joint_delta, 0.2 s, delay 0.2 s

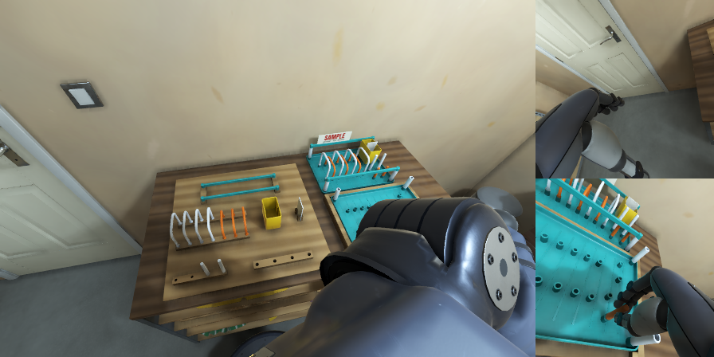R joints -48 20 70 81 74 -45 -35, 39 -720 97, 5 -5 -100, 70 -71 7, 3, tips 14 38 125, 24 56 126, 7 56 126, -9 39 63, -21 39 57. L joints 24 61 9 141 67 -107 42, 392 317 430, 0 0 -100, -100 0 0, 96, tips 15 12 123, 21 -106 124, 4 -106 125, -13 -107 122, -28 -104 102. Torso joints 849. Base. Head -41 49. Camera 109 -52 758, 50 -44 -75, -66 -75 0

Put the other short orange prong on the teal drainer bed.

R511497496485507510480497t501504499i499498499m500498499r500501500l500500500 B500500500
